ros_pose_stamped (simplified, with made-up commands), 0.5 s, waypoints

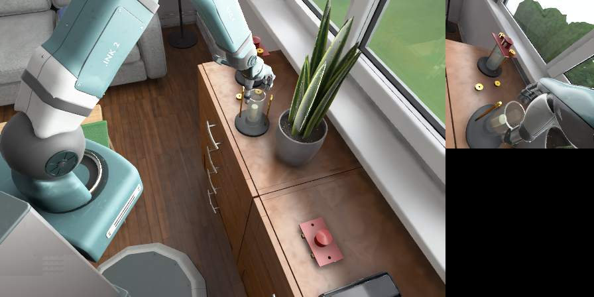R 620 -210 150, -2 -3 -100, 94 -35 -1, 73, tips 15 3 124, 21 90 126, 4 90 126. Base. Camera -89 -353 810, 56 20 -80, 37 -93 3
pose: {position: {x: 0.6196, y: -0.2102, z: 0.1496}, orientation: {x: 0.823, y: 0.569, z: -0.014, w: 0.006}}
gripper: {position: 0.0727}
thumb: {thumb_x: 0.0151, thumb_y: 0.0028, thumb_z: 0.1245}
index: {index_x: 0.0212, index_y: 0.0904, index_z: 0.1255}
middle: {middle_x: 0.0042, middle_y: 0.0904, middle_z: 0.1257}
base: {forward: 0.0000, left: 0.0000, turn_left: 0.000}

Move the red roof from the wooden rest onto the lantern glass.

pose: {position: {x: 0.5405, y: -0.2168, z: 0.1925}, orientation: {x: 0.828, y: 0.558, z: 0.003, w: 0.066}}
gripper: {position: 0.0725}
thumb: {thumb_x: 0.0152, thumb_y: 0.0026, thumb_z: 0.1244}
index: {index_x: 0.0212, index_y: 0.0903, index_z: 0.1256}
middle: {middle_x: 0.0043, middle_y: 0.0912, middle_z: 0.1257}
base: {forward: -0.0001, left: -0.0002, turn_left: -0.001}
